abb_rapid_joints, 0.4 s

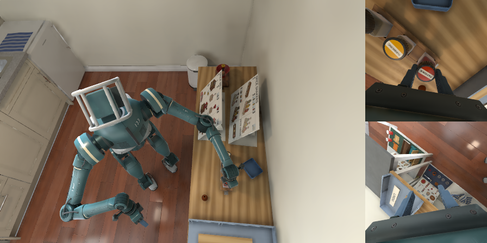R joints 54 54 -53 123 -126 93 145, 466 -228 992, 44 0 -90, -90 -2 -44, 60. L joints 76 28 -71 51 -107 91 93, 614 266 931, 0 0 -100, 95 -31 0, 45. Torso joints 429. Base. Camera 734 -23 2192, -42 24 -87, 64 76 -10
T_ROB_R: MoveAbsJ [54.1,53.8,-52.9,122.9,-126.3,92.7,145.4], vmax, fine, tool0;
T_ROB_R: g_MoveTo 59.9;
T_ROB_L: MoveAbsJ [75.6,27.6,-71.4,50.6,-107.3,90.6,92.9], vmax, fine, tool0;
T_ROB_L: g_MoveTo 44.8;
Set_torso [429.5];
Set_base [0.0,0.0,0.0];

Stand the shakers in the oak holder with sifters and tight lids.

T_ROB_R: MoveAbsJ [54.2,53.7,-52.9,122.8,-126.3,92.8,145.4], vmax, fine, tool0;
T_ROB_L: MoveAbsJ [75.8,27.6,-72.8,50.4,-106.3,89.9,73.6], vmax, fine, tool0;
T_ROB_L: g_MoveTo 34.9;
Set_base [-0.1,0.1,0.0];
